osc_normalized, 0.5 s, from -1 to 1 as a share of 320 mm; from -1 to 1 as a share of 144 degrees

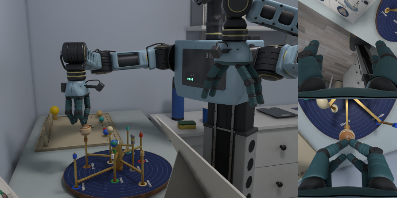R 531 -198 185, 0 0 -100, 81 58 0, 0, tips 18 -5 131, 19 10 131, -19 6 131, -19 -10 131. L 371 263 307, 0 0 -100, 0 -100 0, 112, tips 19 66 131, 19 -66 131, -19 -66 131, -19 66 131. Base. Camera 1007 615 448, -69 -70 -21, -71 70 0

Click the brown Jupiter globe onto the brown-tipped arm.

[-0.001, 0.001, -0.031, 0.000, 0.000, 0.000, 1.00, 0.000, 0.010, -0.003, 0.000, -0.008, -0.003, 0.000, -0.013, -0.008, 0.000, 0.011, -0.004, -0.001, 0.000, 0.000, 0.000, 0.000, 0.000, -1.00, 0.000, 0.000, 0.000, 0.000, 0.000, 0.000, 0.000, 0.000, 0.000, 0.000, 0.000, 0.000, 0.000, 0.000, 0.000]
